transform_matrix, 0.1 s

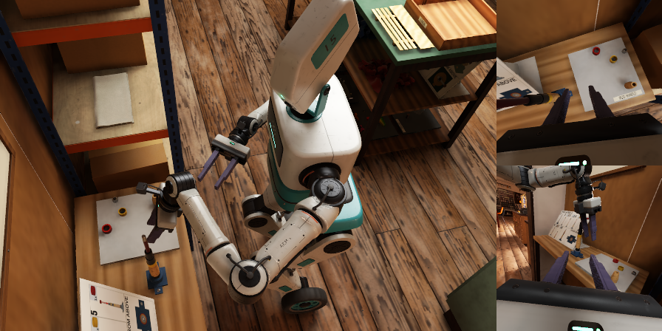R 342 6 140, 60 80 -10, 80 -60 0, 52. L 528 170 147, 40 -1 -92, -5 -100 -1, 48. Base. Camera 387 796 1311, -12 -58 -81, -99 14 5
right matrix: 0.055 0.801 0.596 0.342 0.078 -0.599 0.797 0.006 0.995 0.003 -0.096 0.140; gripper: 0.052
left matrix: 0.916 -0.046 0.399 0.528 -0.045 -0.999 -0.012 0.170 0.399 -0.007 -0.917 0.147; gripper: 0.048
base: 0.000 0.000 0.000

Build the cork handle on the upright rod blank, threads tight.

right matrix: 0.056 0.801 0.596 0.342 0.078 -0.598 0.798 0.006 0.995 0.002 -0.095 0.140
left matrix: 0.912 -0.099 0.398 0.556 -0.090 -0.995 -0.041 0.128 0.400 0.002 -0.917 0.131
